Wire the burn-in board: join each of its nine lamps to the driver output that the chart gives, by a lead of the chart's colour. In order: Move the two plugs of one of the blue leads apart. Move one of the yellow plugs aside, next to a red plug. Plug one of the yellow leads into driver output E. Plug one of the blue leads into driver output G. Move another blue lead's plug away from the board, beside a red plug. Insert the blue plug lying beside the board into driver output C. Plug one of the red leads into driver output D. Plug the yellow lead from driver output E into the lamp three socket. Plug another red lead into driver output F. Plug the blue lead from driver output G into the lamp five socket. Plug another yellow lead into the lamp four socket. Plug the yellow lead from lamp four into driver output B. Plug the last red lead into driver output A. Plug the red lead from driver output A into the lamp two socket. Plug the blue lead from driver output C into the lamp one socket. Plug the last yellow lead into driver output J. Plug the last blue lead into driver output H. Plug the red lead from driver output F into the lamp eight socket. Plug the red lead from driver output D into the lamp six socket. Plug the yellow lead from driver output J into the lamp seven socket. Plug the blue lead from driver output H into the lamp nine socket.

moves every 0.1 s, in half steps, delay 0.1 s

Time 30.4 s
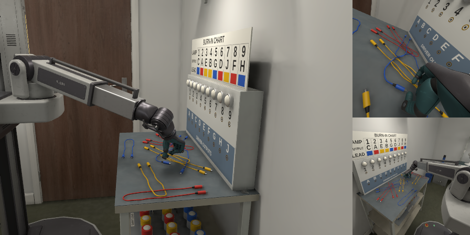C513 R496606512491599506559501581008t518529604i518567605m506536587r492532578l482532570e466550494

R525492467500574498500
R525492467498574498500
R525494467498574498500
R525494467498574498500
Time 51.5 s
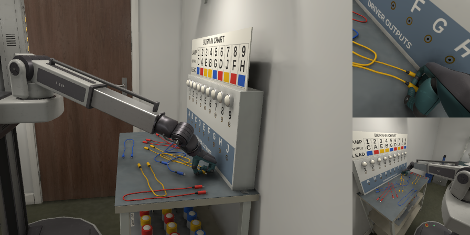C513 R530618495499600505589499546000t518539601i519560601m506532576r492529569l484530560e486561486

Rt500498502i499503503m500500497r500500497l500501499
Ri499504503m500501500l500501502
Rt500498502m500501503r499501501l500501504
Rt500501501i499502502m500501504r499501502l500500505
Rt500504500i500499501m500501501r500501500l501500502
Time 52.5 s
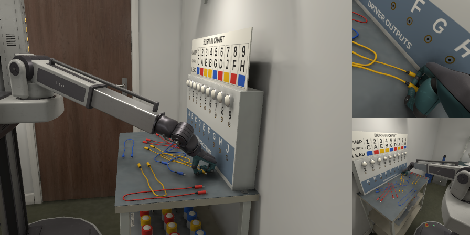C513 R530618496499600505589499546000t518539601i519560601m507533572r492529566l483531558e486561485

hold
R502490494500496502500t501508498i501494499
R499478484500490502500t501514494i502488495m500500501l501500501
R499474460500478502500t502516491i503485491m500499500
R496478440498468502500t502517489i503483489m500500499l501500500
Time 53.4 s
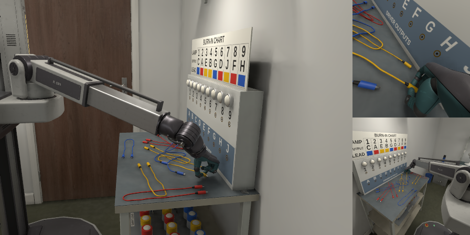C513 R529614481496600503574500567000t518539603i519559603m507533570r492529564l483531557e491557469

R500516496
hold
hold
R502504500t501510494i501492496r500500499
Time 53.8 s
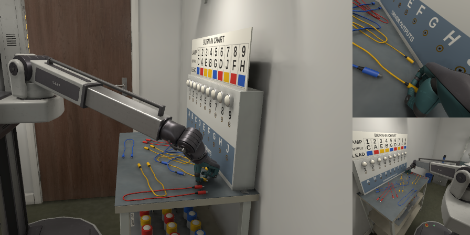C513 R529617479496600503571500570000t518540603i519559603m507533570r493529564l483531557e492560466

Rt501500500i500499500r500500501
Rt500499500i500501500r499500500
Rr500500499
Rt500499500i500501500r500500499
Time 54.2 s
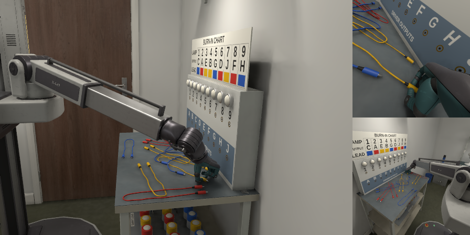C513 R529617479496600503571500570000t518538604i519560603m507533570r492529565l483531557e492560466

Rt500499501
Rt499495501i499504501m500500501r500500501l500500501
Rt499492501i499507502m500502505r499501505l500500502
Rt499490501i499507502m499501510r499501506l499500508
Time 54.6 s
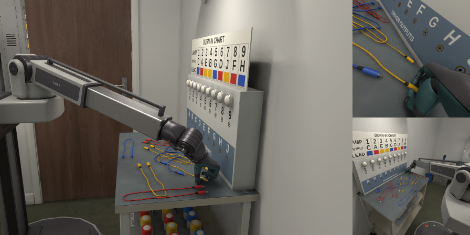C513 R529617479496600503571500570000t518536603i518562603m507533571r493529565l483531557e492560466

Rt500490502i499507503m499502512l500499508
Rt500493501i498507503r500500506l500501509
Rm500502504r500500505l500501505
Rt500499500i499502502m500502505r499502505l500502506
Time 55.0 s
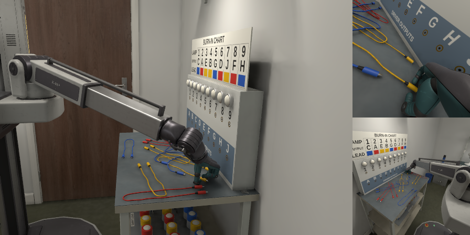C513 R529617479496600503571500570010t517526604i518567604m506535583r492530574l482531566e492560466

Rt501506498i501496499m500501502r499501502l500501502
Rt501512496i502491496m500499498r500500497l501500498
Rt501516494i502486493m500498496
Rt501510497i502490496m500498496r500499496l502500496
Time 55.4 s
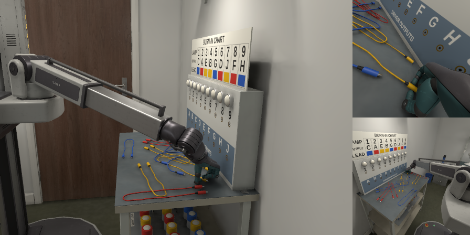C513 R529617479496600504571500570000t518533602i519561602m507535584r491530575l482531567e492560466

Rt500504500i500497500m500498496r500499496l502500496
Rt500499501i499502503m500499496r500499496l501500496
Rt500496501i499505503m500499497
R500492502t500499501i500501500m500500501r500501500l500500501
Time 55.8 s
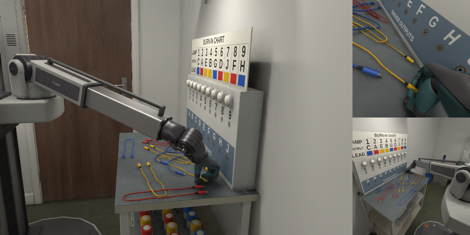C513 R529617479496600503571500570000t518535602i519559602m507533579r492529571l483531562e492560466

R500478502t500501500i501498498m500501503r500501502l500500502
R500466504502510502500t500498501i500502500r500501503
R500464508504524504500t500492501i499507502m500501503r500501503l499501504
R498470512508542506500t499492501i498508503m500501503r500501503l499501504
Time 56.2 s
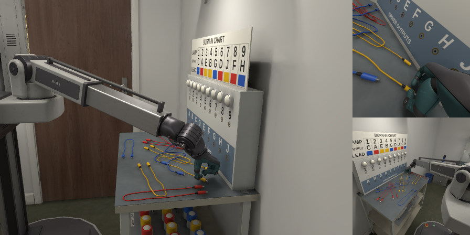C513 R529612480495600505575500567000t518533603i519561602m507534581r492530573l483531564e492557466

R497482516510558508500t499496500m500501503r499501503
R495490520512568506500i499503501m500501503r499500503l500501504
R495494524514572506500m499501503l500500504
R495496524514574504500r500500501l500500502
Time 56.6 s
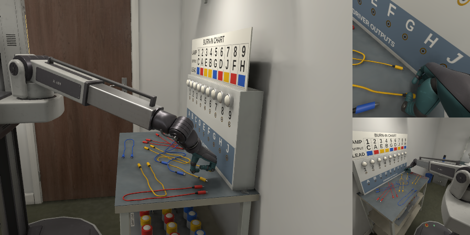C513 R528608483495599515596501529009t517528604i518568605m507535585r491531577l482532568e485553473

R495496522514574502500m500501502l500500501
R495496524514574498500m500501501l500500501
R495498524514574498500
R495500524512574498500
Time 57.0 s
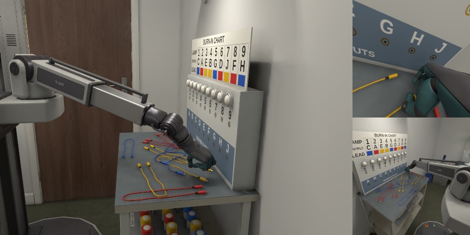C513 R527607489505596527597502475010t517528603i517568605m506536587r491531578l482532570e476553486

R497500524512574496500
R497500526512574494500
R499500526510574494500
R499500528510574494500
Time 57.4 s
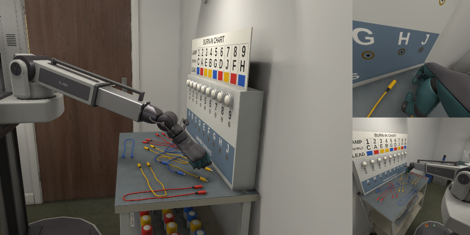C513 R527607493523593528570504429010t517528603i517568605m506536587r491531578l481532570e470553501

R501502528510574492500
R503502526510574490500
R507504526508574490500
R521512525506568492500
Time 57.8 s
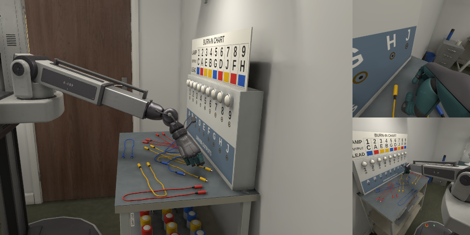C513 R528607499542589518524508403010t517528603i517568605m506536587r491531578l481532570e472554518

R537518525506556492500
R545522521504538494500
R543522515500518498500
R528514507500506500500
